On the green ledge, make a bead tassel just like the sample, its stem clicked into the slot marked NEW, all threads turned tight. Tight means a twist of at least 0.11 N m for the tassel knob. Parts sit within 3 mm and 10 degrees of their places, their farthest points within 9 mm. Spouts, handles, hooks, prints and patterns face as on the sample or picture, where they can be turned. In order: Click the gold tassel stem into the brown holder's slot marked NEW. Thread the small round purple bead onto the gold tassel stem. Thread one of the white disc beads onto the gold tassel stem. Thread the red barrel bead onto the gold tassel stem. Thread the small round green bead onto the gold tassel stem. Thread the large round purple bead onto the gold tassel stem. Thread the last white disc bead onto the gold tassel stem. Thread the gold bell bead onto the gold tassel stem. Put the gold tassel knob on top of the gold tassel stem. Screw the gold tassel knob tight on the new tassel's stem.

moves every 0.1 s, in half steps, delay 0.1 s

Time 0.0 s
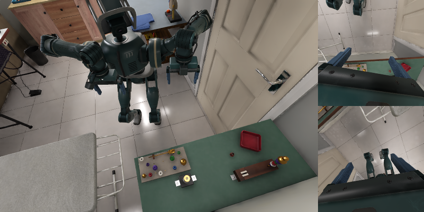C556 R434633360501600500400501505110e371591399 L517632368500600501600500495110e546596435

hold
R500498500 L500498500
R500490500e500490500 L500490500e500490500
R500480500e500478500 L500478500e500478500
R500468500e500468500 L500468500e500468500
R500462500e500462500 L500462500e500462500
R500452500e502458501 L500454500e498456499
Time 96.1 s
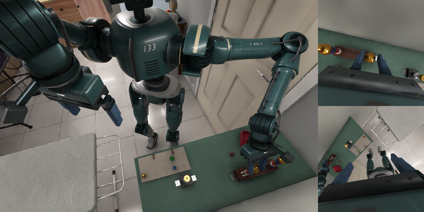C556 R457576292501600500404501529110e405534346 L582662276512587452403500475037e609589364

L499498502
L495494513
L490488524500498500500e499506524
L472488533502488501500
L452492532505474503500
L426504518509458505500
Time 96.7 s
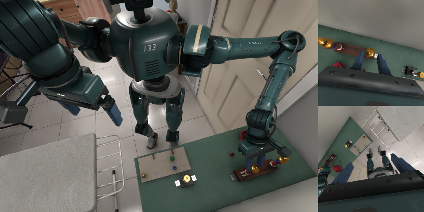C556 R457576292500600500404501529110e405534346 L579660280513587453404500472037e609590367

L406514503512446506500
L398518497512440508500
L396518496511438510500
L395520498510436512500e434496349
L394520497509438514500e422498368
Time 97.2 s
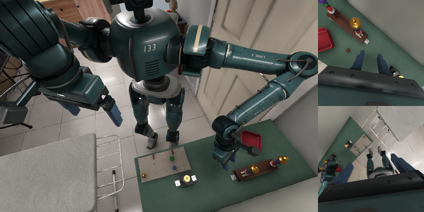C556 R457576292500600500404501529110e405534346 L556663282527592472427500431037e603590334

L392518496507438513500e421500387
L391518498506438514500e418510406
L391518498505438516500e417514421
L392518496502438517500e425512437
L390518495501438516500
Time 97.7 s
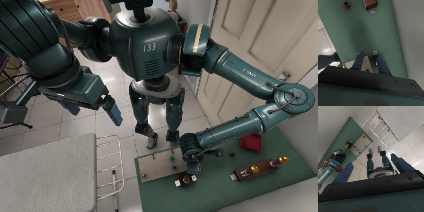C556 R457576292500600500404501529110e404533346 L528668282526596494476500403037e581591305

L391516493501438516500
L391516493499438515500
L391516493496440516500
L389518492494440515500
L390518491493438514500
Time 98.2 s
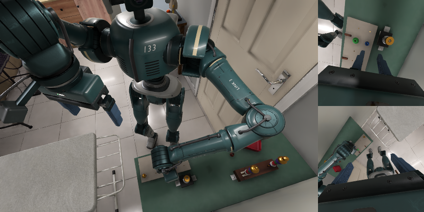C556 R457576292500600500404501529110e405534346 L499673280514599504532500405037e561597294

L393516490493438514500e426520482
L397518490491440513500
L419532492491452509500
L445546494495468506500
L471542494496484503500
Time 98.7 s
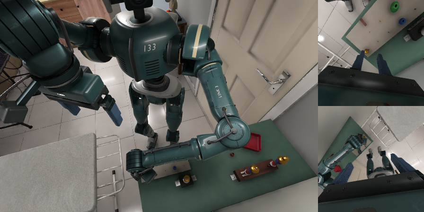C556 R457576292500600500404501529110e405534346 L472679278502600501576500435037e542604290

L490528497499494502500
L500514500
L502504501
hold
hold
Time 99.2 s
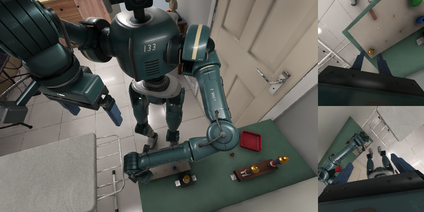C556 R457576292501600500404501529110e405534346 L468685277500600500580500441037e538608290

hold
L500508500498500499490
L500518500
L500528500501502498500
L500530500
L500526500
L500518500
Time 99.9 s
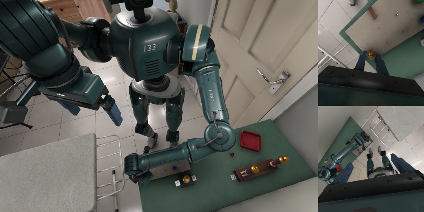C556 R457576292501600500404501529110e405534346 L468690277501600500580499440027e537611291

L500508500
hold
hold
L500500500500500500473
hold
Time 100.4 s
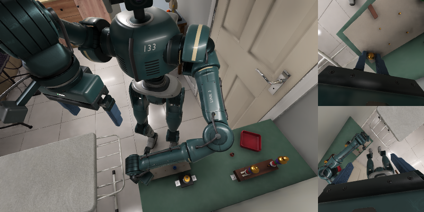C556 R457576292501600500404501529110e405534346 L468692277501600500580499440027e537612291

hold
hold
L499490502
L499474502
L500446500e509468491
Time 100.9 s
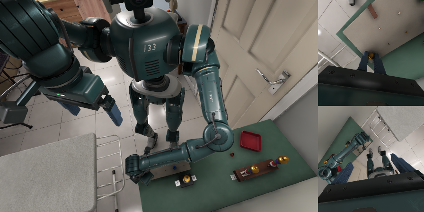C556 R457576292501600500404501529110e405534346 L468692277501600500580499440017e537612291

L501418498e514454489
L501396498e514448489
L500388500e514446491
L502386501500500500500e513444493
L502386501e512442495
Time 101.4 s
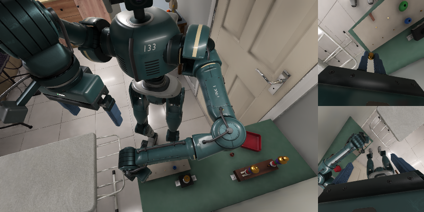C556 R457576292500600500404501529110e405534346 L468670277501600500580499440017e540601289

L502386501500498500500
L504388502500496500500
L527406500500480500500
L564440502502454501500
L597472500502430501500
